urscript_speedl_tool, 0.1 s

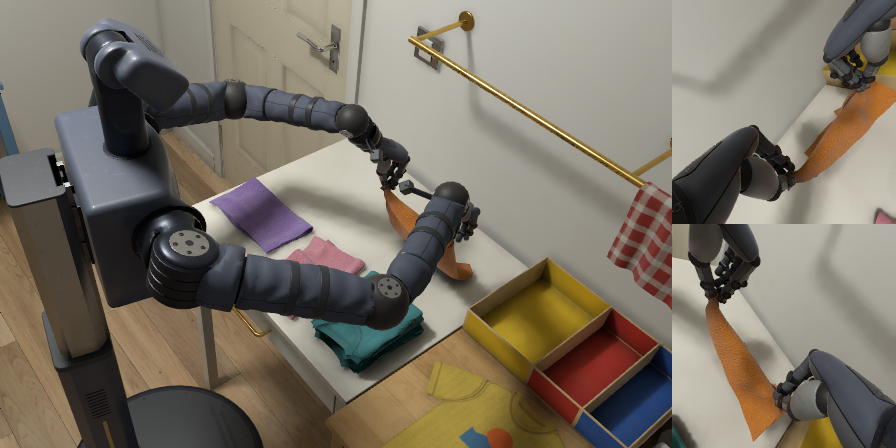R 315 1113 1147, 1 100 1, 46 -1 89, 0, tips 13 40 125, 21 44 124, 4 55 127, -12 47 122, -28 49 110. L 192 1096 1297, 1 100 1, -94 1 -34, 0, tips 14 -35 125, 22 -51 126, 4 -49 125, -13 -46 122, -28 -49 109. Base. Camera 2095, 4 69 72, 100 -6 0

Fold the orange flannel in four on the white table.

speedl(in_tool([0.065, 0.013, -0.097, -0.05, 0.02, 0.03]), a=5) # right
rq_move(254) # right
set_thumb([0.000, 0.000, 0.000]) # right
set_index([0.000, 0.000, 0.000]) # right
set_middle([0.000, 0.000, 0.000]) # right
set_ring([0.000, 0.000, 0.000]) # right
set_little([0.000, 0.000, 0.000]) # right
speedl(in_tool([-0.059, 0.034, -0.108, 0.04, -0.01, -0.03]), a=5) # left
rq_move(255) # left
set_thumb([0.000, 0.000, 0.000]) # left
set_index([0.000, 0.000, 0.000]) # left
set_middle([0.000, 0.000, 0.000]) # left
set_ring([0.000, 0.000, 0.000]) # left
set_little([0.000, 0.000, 0.000]) # left
set_base([0.000, 0.000, 0.00])
